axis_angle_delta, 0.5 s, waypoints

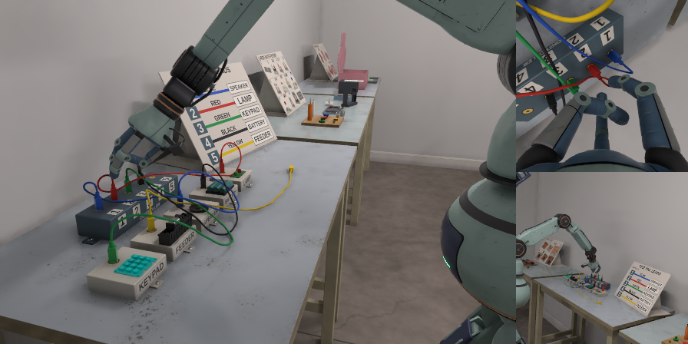R 694 62 105, 52 38 -77, 61 47 64, 28, tips 0 28 102, 17 10 147, -17 9 146. Base. Camera 191 722 378, 29 -90 -33, -95 -31 0

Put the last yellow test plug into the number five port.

position: -6.3 -3.9 6.4; rotation: -0.80 0.26 0.54 21.1; gripper: 2.8; index: 0.0 0.0 0.0; middle: 0.0 0.0 0.0
base: 0.0 0.0 0.0
